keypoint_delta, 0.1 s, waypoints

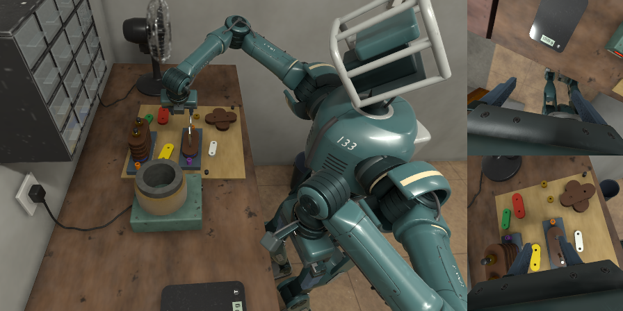R -138 660 830, -3 88 47, 100 0 5, 53. L 158 569 274, 0 100 1, -30 -1 95, 110. Base. Camera 1747, 5 72 69, 100 -6 0

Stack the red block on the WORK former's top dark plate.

R442505581501499501501499499 L500501501501500498501499498 B501500500
